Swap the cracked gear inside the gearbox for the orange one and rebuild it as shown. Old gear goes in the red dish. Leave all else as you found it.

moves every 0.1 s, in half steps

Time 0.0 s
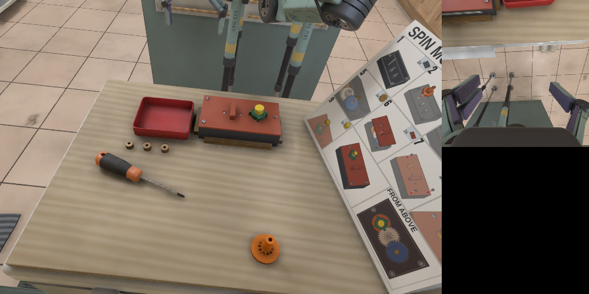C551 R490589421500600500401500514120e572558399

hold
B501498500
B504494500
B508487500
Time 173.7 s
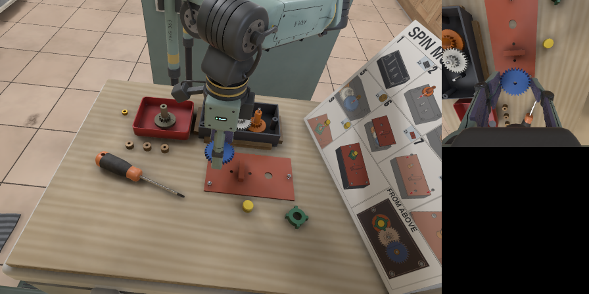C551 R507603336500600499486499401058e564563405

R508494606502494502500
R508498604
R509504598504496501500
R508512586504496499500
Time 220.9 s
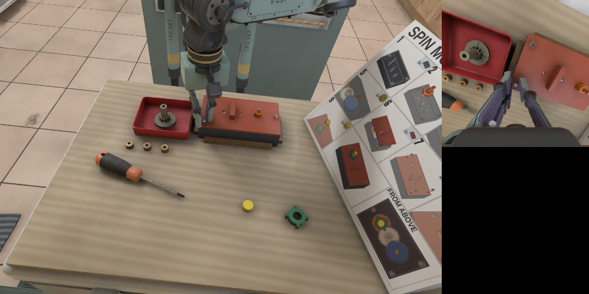C551 R498609361500600500593500536014e569559416

R494500497500376500500e499506492
R495500495500376500500e497502492
R497500494500378500500e496496497
R497500494500376500500e497502494
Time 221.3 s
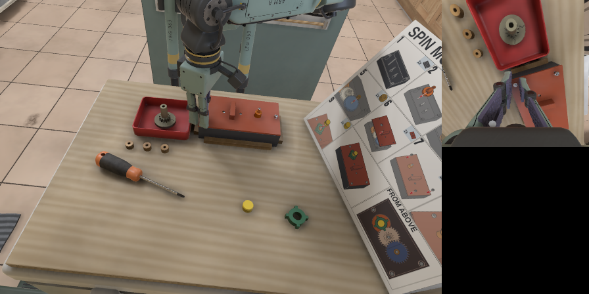C551 R497609360500600500529500596014e568559415

R499500494500386500500e496490501
R499500496500428500500
R500500500500472500500
R500500500
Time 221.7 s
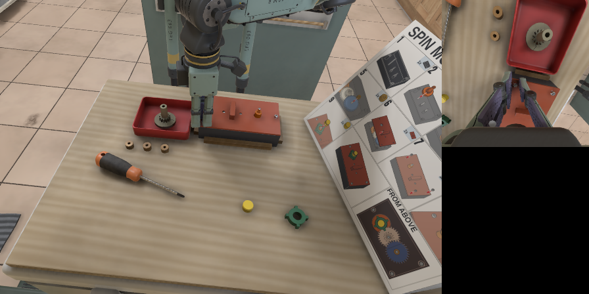C551 R497609360500600500486500599014e567557415

hold
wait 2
R500500500500500500486
hold
hold
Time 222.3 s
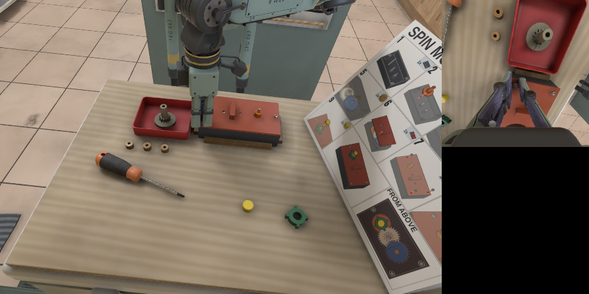C551 R497609359500600500486500599011e567557415

hold
hold
hold
R500500500500508500500
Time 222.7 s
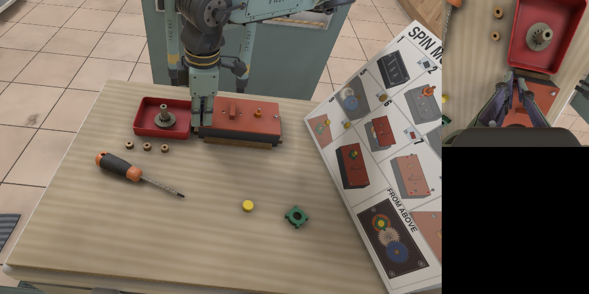C551 R497609359500600500486500599008e567557415

R500500502500548500500
R501500504500592500500
R501500506500614500500e513560474
R503498506500616500500e509552479
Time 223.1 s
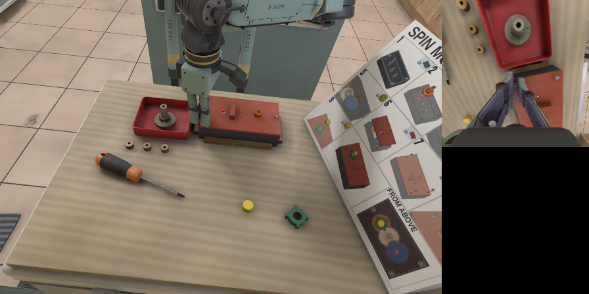C551 R497609360500600500541500591008e569565412

R504498503500618500500e507526493
R504500503500620500500e504506503
R504500503500618500500e505502505
R506498501500618500500e503496508
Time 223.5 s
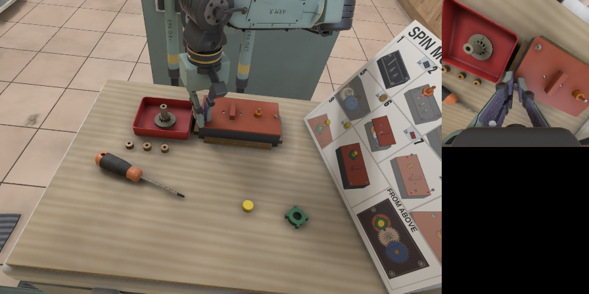C551 R498609361500600500596500528008e570568411

R506498501500618500500e503500506
R506498499500618500500e503502504
R506498497500618500500e501494506
R505498495500620500500e500498502
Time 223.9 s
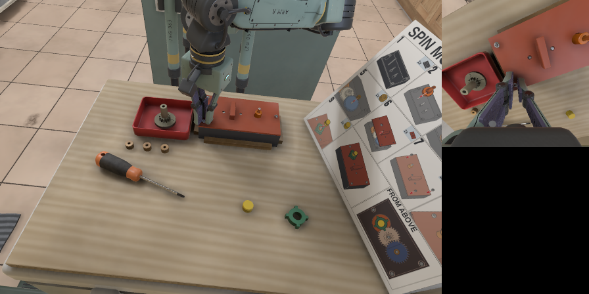C551 R499609361500600500584500445008e571568412

R503498496500620500500e500502498
R503500496500616500500e500502498
R501498494500620500500e500500498
R501498494500618500500e498494500
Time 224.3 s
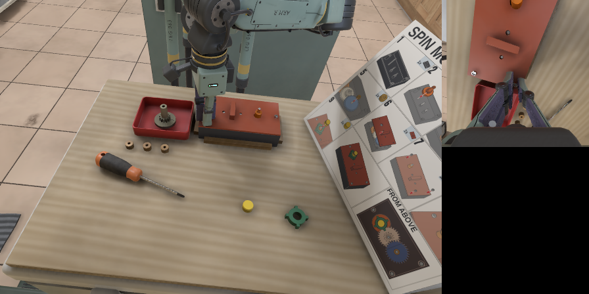C551 R500609360500600500512500401008e571568412

R499498494500620500500e498494498
R499498494498610500500e497500496
R499500496498572500500
R500500498500526500500
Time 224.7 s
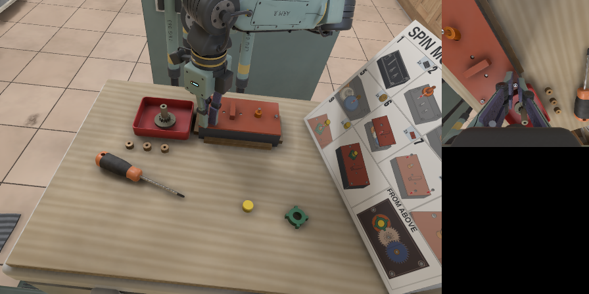C551 R500609358500600500442500418008e570568411

hold
hold
R500498500500516500500
R498498500500532500500e499504496
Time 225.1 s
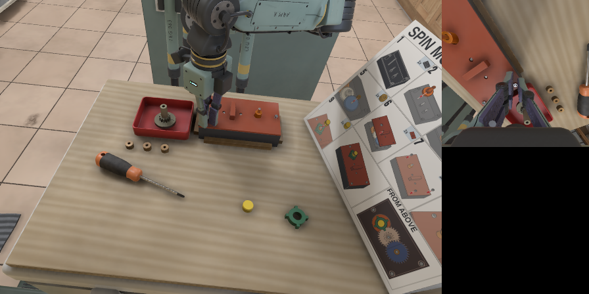C551 R500609358500600500437500422008e570569411

R498498500500540500500e497484504
R498498500500540500500e497480508
R500500500500498500500e500500500
Re501510496
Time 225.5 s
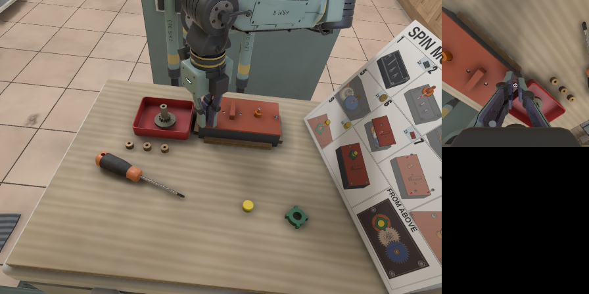C551 R499609358500600500424500435008e570568411

hold
hold
hold
R500500500500516500500
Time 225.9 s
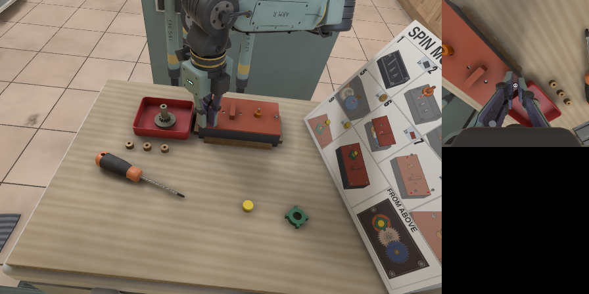C551 R499609358500600500426500432008e570568411

R498500498500532500500e498494500
R498500498500540500500e497482506
R498500498498538500500
R500500500498524500500
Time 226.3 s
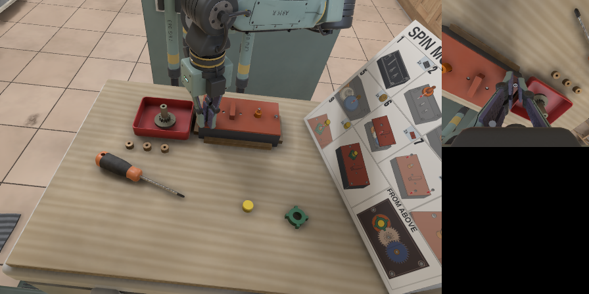C551 R499609358500600500411500454008e570567411

R500500500500510500500
hold
hold
R500500500500500500510
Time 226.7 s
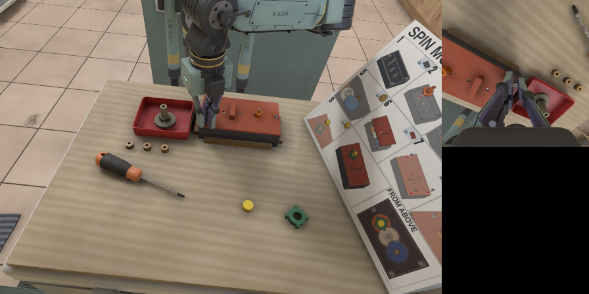C551 R499609358500600500410500456008e570568411

R500500500500500500508
hold
R500500500
hold
hold
